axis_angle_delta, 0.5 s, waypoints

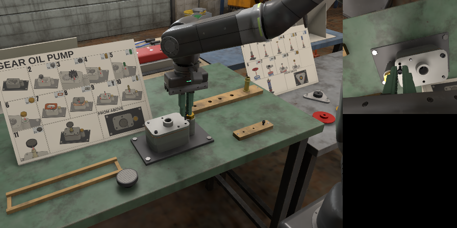R 475 221 960, 0 1 -100, 18 98 1, 8. Camera -122 593 1401, 74 -40 -54, -49 -87 -3

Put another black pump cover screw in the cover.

position: -0.1 0.0 -2.0; rotation: -0.95 0.30 0.00 1.6; gripper: 0.0
